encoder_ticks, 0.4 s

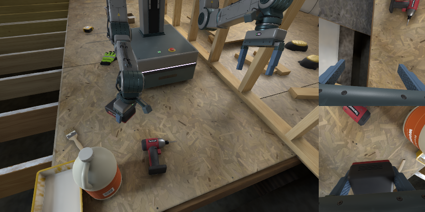R joints 35 7 58 -5 -105 -43, 635 -355 254, -22 -17 -96, 61 -79 0, 75. L joints 42 -11 78 5 -94 -87, 761 89 473, 41 -26 -87, -91 0 -42, 110. Torso joints 280. Camera 1085 -377 773, -63 25 -73, 33 94 3
2447,2131,2706,1988,855,1556,75,2524,1923,2939,2102,974,1064,110,280

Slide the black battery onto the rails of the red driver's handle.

2492,2141,2698,1988,817,1543,65,2524,1923,2940,2102,974,1064,110,280
